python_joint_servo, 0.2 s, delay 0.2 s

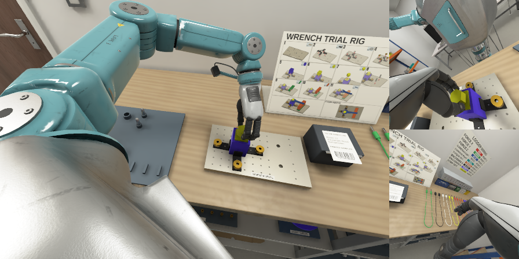R joints 143 51 -122 100 93 -65 47, 537 -279 345, 0 1 -100, 100 0 0, 96, tips 15 -12 123, 21 106 124, 4 106 125. L joints 97 50 -105 86 134 -75 -94, 437 225 115, -3 -5 -100, 48 88 -5, 29, tips 15 -25 124, 23 -69 125, 6 -69 125. Torso joints 349. Base. Head 50 50. Camera 104 59 521, 42 49 -76, 76 -65 0
right.servo_j([2.501, 0.885, -2.137, 1.741, 1.623, -1.133, 0.816])
right.gripper.move(0.096)
right.move_thumb(0.015, -0.012, 0.123)
right.move_index(0.021, 0.106, 0.124)
right.move_middle(0.004, 0.106, 0.125)
left.servo_j([1.701, 0.874, -1.837, 1.507, 2.332, -1.311, -1.633])
left.gripper.move(0.029)
left.move_thumb(0.015, -0.025, 0.124)
left.move_index(0.023, -0.069, 0.125)
left.move_middle(0.006, -0.069, 0.125)
torso.move(0.349)
base.move(0.000, 0.000, 0.000)
head.move(0.868, 0.867)

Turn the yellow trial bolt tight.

right.servo_j([2.509, 0.887, -2.134, 1.740, 1.628, -1.140, 0.812])
left.servo_j([1.725, 0.554, -1.892, 1.275, 2.216, -1.791, -2.315])
left.gripper.move(0.014)
left.move_thumb(0.016, -0.040, 0.120)
left.move_index(0.023, -0.061, 0.124)
left.move_middle(0.006, -0.065, 0.124)
torso.move(0.346)
head.move(0.866, 0.866)
